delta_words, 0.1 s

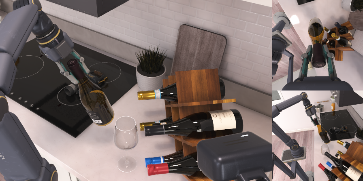R -167 487 657, 39 92 10, 67 -35 66, 32. Camera 863, 0 64 77, 100 0 0

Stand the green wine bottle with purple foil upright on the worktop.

R right 9 down 34 away 6 tipnear 5 ccw 3 tipleft 4 close 32
